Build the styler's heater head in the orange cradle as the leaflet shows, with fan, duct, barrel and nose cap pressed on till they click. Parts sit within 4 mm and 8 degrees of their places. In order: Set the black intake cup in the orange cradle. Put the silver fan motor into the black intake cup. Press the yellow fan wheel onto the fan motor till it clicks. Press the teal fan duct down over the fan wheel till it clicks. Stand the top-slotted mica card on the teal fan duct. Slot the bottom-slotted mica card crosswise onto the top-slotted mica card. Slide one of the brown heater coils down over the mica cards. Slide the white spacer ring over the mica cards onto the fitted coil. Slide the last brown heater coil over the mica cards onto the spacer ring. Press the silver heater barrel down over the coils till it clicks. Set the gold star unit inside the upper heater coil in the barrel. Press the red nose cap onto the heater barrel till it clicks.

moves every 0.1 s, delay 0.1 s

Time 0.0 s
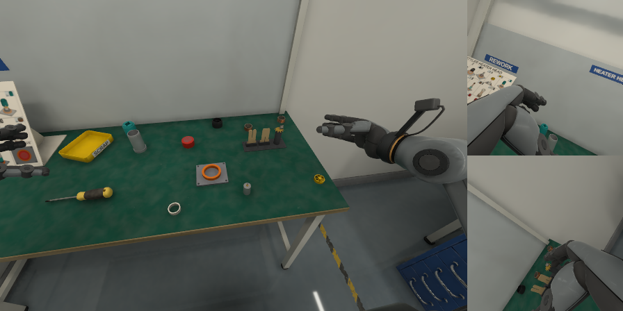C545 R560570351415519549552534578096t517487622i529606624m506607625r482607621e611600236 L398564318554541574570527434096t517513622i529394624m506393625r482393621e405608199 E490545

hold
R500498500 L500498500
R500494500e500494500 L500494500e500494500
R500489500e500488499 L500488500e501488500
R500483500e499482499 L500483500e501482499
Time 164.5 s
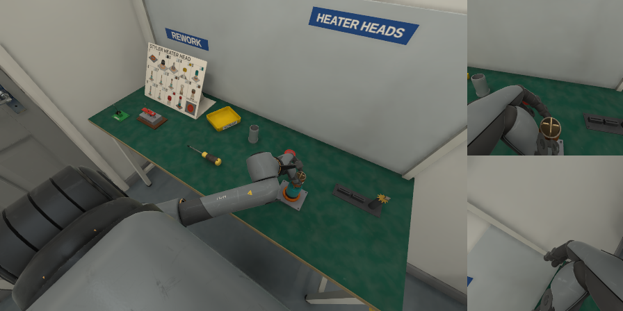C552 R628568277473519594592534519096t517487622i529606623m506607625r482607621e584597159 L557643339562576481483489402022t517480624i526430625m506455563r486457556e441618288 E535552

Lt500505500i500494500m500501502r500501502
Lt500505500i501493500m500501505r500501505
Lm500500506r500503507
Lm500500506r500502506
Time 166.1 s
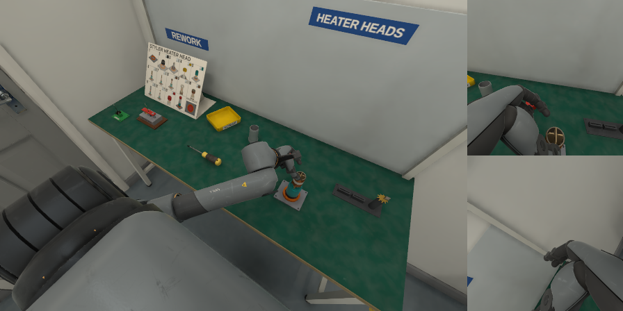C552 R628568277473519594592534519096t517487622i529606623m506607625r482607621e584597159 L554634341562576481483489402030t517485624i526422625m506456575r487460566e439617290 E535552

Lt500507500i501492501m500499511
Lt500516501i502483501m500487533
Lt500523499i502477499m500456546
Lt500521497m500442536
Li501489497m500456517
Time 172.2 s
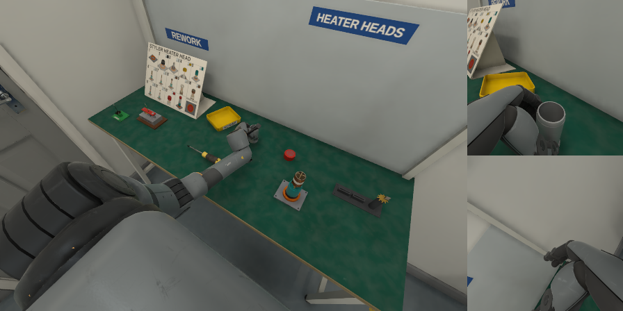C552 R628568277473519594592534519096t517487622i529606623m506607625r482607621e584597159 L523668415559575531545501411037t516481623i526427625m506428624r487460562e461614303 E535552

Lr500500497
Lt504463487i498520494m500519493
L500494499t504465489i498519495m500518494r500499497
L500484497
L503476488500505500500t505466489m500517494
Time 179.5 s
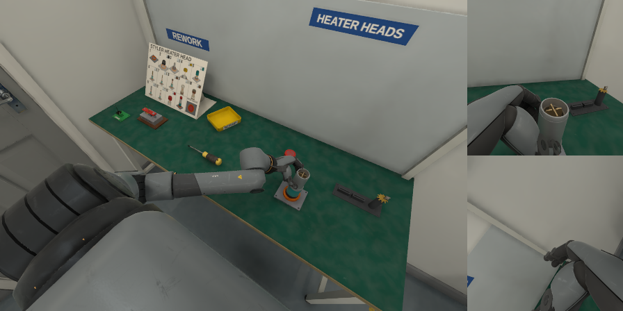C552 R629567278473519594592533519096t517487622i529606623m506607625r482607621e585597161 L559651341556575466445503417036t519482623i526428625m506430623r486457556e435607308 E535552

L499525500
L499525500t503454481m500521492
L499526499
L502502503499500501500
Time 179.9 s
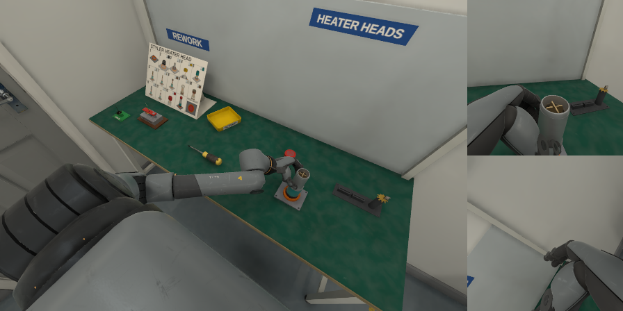C552 R629567278473519594592533519096t517487622i529606623m506607625r482607621e585597161 L559652342557575466445504417036t520482623i526428624m506431623r486457556e435607307 E535552

L502502503499500501500
hold
hold
hold
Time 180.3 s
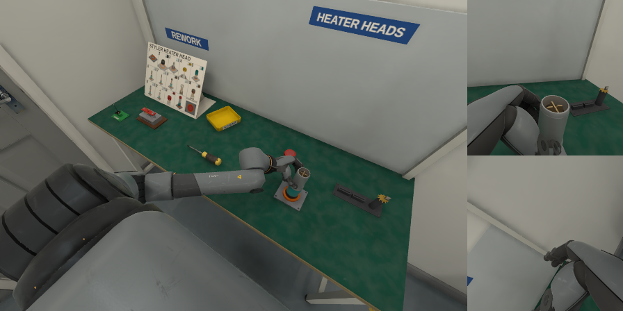C552 R628567277473519594592533519096t517487622i529606623m506607625r482607621e584597160 L559651341556575465445503417036t520482623i526428625m506431624r486457556e434607307 E535552

hold
Lt503455483i498524493
L501503501t501473493i499513497m500511496
L501502500t500497500i500501500m500501500
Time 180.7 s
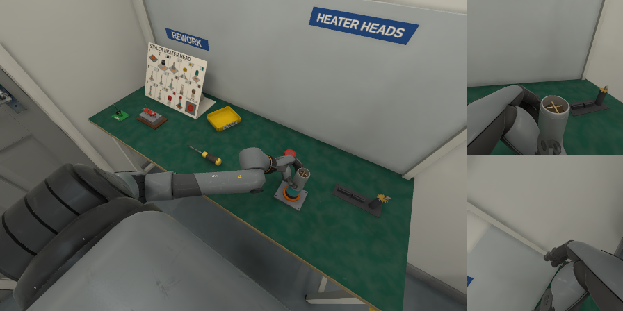C552 R628568277473519594592533519096t517487622i529606623m506607625r482607621e584597160 L559651341556575466445503417036t519482623i526428625m506431624r486457556e434607307 E535552

L501501500t500501500i500499500m500499500
Lt500501500i500499500m500498500
Lt500501500i500498500m500498500
Lt500501500i500497500m500497500
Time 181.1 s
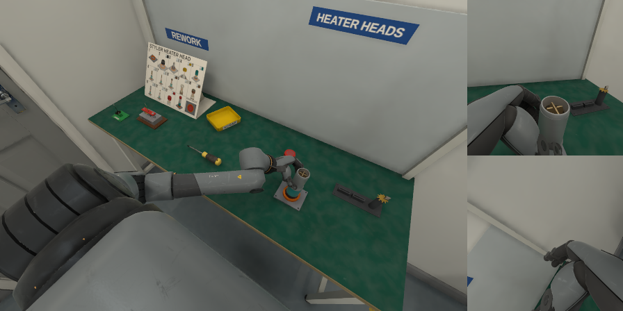C552 R628568277473519594592534519096t517487622i529606623m506607625r482607621e584597159 L559651341556575466445503417042t519486624i526426625m506429624r486457556e434607306 E535552

L498499502t499505500i501492500m500492501r500501503
L493497505t498507500i501491500m500489501r500501505
L487494509t497506500i501494500r500501505
L482492512t498502500m500495500r500501505
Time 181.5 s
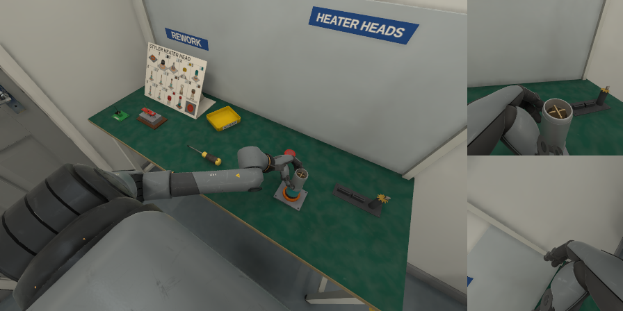C552 R628568277473519594592534519096t517487622i529606623m506607625r482607621e584597160 L556650343556575466445503417057t518492624i527417625m506419625r487458561e431605307 E535552

L481491512t499498500r500501505
L484493510r500501504
L490496507r500501503
L496499503
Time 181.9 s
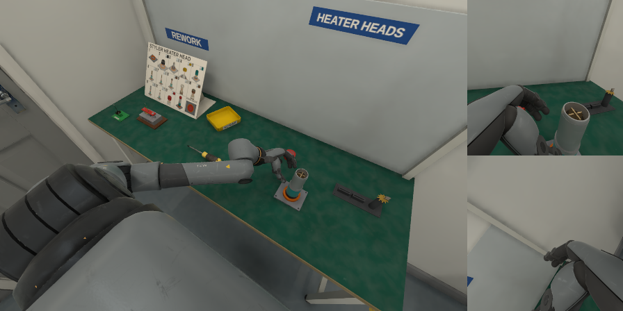C552 R628568277473519594592534519096t517487622i529606623m506607625r482607621e584597159 L549647347556575466445503417057t517490624i527417625m506417625r487459566e426600310 E535552

Lt500499500
L500500500
hold
Rm500499500
Rm500488501r501494501
Rm500457489r503467498
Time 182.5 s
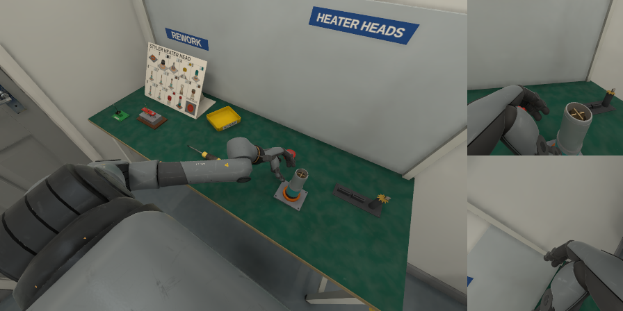C552 R628568277473519594592534519096t517487622i529606623m506606625r482607621e584597159 L549646347556575466445503417056t517490624i527417625m506417625r487460566e425599310 E535552

Ri500499500m500442465r505439475
Rm500456456r504445454
Rm500479466r502469451
Rr500492473
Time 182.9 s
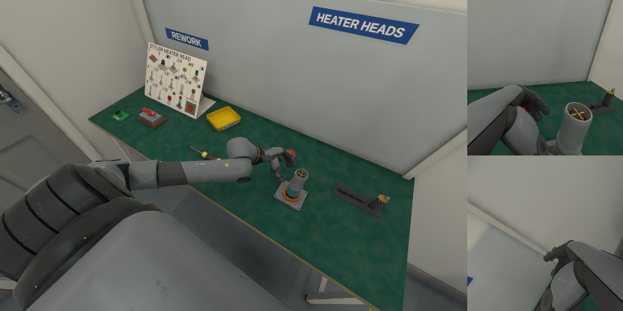C552 R628568277473519594592534519072t517487622i529605624m506547587r487543588e584597159 L549646348556575466445503417056t517490624i527417625m506417625r487460566e425599310 E535552

Rm500498493r500498491
Rm500500495r500500495
L496496503500499500500
L487488510500495500500
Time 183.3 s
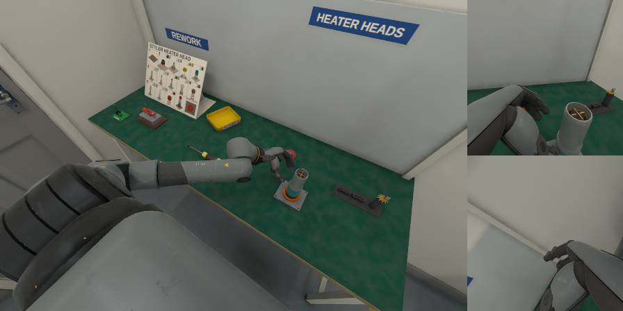C552 R628568277473519594592534519071t517487622i529605624m506544576r487540569e584597159 L549646348556575466445503416056t517490624i527417625m506417625r487460566e425599310 E535552

L478478518500492500500
L470469524499490500500e477483498
L466465528499488500500e475479498
L465465529499487500500e477479497
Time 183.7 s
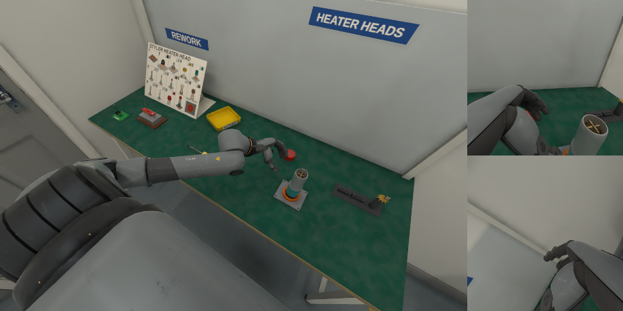C552 R628568277473519594592534519071t517487622i529605624m506544575r487540567e584597160 L538636356560575473456502410056t517490624i527417625m506417625r487460566e416593308 E535552

L466465530499487500500e478479496
L466465530499487500500e480478497
L466464529499487500500
L465464529499487500500
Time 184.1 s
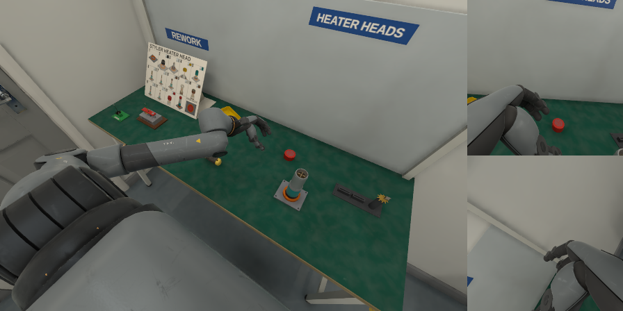C552 R628568277473519594592534519071t517487622i529605624m506544575r487540567e584597159 L523620370565575484475501403056t517490624i527417625m506417625r487460566e407583307 E535552

L465465530500487500500
L466465529500487500500
L469468526499489500500
L476475521499491500500
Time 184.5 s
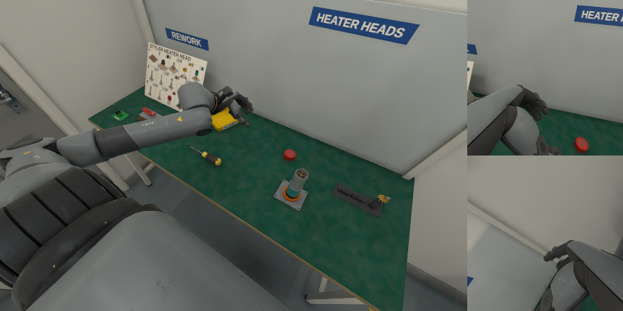C552 R628568277473519594592534519071t517487622i529605624m506544575r487540567e584597159 L508605383567574497494501400056t517490624i527417625m506417625r487460566e401574305 E535552

L485484514500494501500e496488501
L493493506
hold
hold
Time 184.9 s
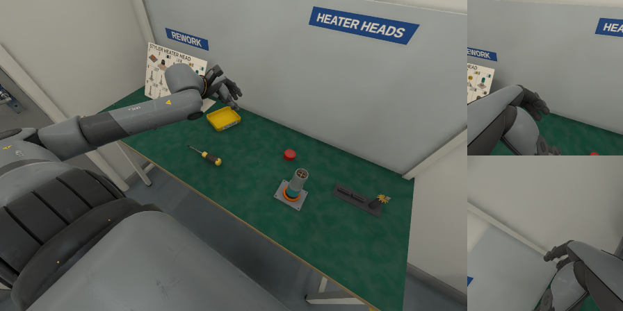C552 R628568277473519594592534519071t517487622i529605624m506544575r487540567e584597159 L502599388566575501501500400056t517490624i527417625m506417625r487460566e400571305 E535552

hold
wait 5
R498497502502500502500
R496491505507499506500e501500501
R493484507512499512500e502500502
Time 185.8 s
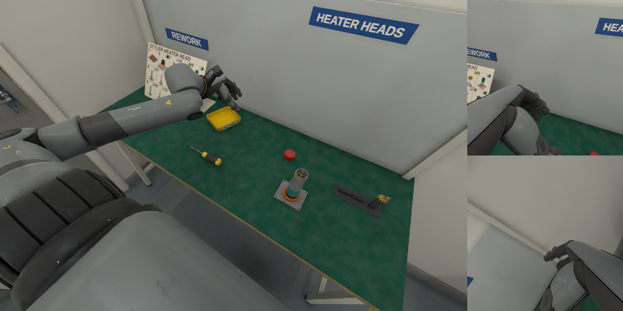C552 R628567278473516595591535520071t517487622i529605624m506544575r487540567e584597160 L503599388567575501501500400056t517490624i527417625m506417625r487460566e400571305 E535552

R491478509516498517500e503500503
R491471510520498522500e505501505
R492465509523497529500e506501506
R494460507527496535500e506501507
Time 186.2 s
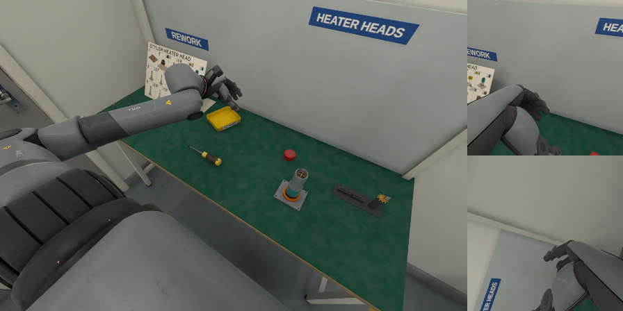C552 R624555282470483594578553534071t517487622i529605624m506544575r487540567e586597162 L503599388567575501501500400056t517490624i527417625m506417625r487460566e400571305 E535552

R499457504529495541500e506501508
R507458501530494547500e507502509
R515461498531492553500e508502510
R524467496532491559500e508502510
